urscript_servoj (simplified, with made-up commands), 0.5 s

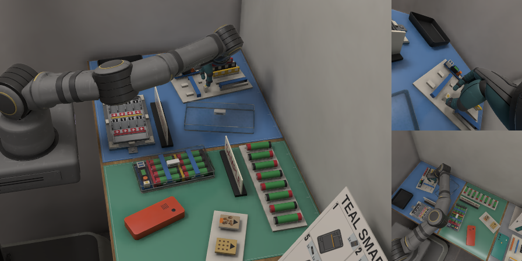R joints -147 -73 -102 65 -34 75 -76, 547 118 50, 1 0 -100, -16 99 0, 12, tips 13 22 104, 13 57 105, 6 37 62. Torso joints 469. Base. Camera 228 -1201 1043, 16 74 -66, 98 -21 1
servoj([-2.5572, -1.2674, -1.7788, 1.1387, -0.5865, 1.3086, -1.3201])
rq_move(216)
set_thumb([0.013, 0.022, 0.104])
set_index([0.013, 0.057, 0.105])
set_middle([0.006, 0.037, 0.062])
set_torso([0.469])
set_base([0.000, 0.000, 0.0000])

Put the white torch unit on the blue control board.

servoj([-2.5540, -1.2973, -1.7976, 1.1572, -0.6029, 1.2703, -1.3280])
rq_move(242)
set_thumb([0.013, 0.027, 0.104])
set_index([0.013, 0.052, 0.105])
set_middle([0.006, 0.037, 0.063])
